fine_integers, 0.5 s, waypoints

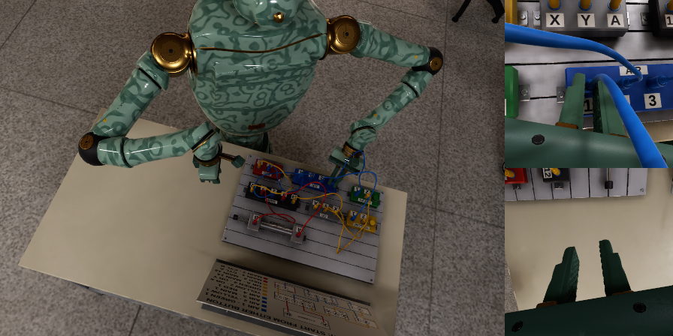R 331 -172 1064, 6 16 -99, 95 -30 1, 23. L 357 239 880, 45 -42 -79, -68 -73 0, 10. Base. Camera 768 -259 2083, -39 17 -90, 23 97 9
33103,-17203,106369,-24518,-17964,-2145,2338,35705,23946,88016,25764,-10150,8857,1041,0,0,0

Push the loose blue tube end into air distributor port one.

33137,-17180,106366,-24513,-17956,-2131,2338,35705,23946,87816,25763,-10140,8862,44,15,36,0
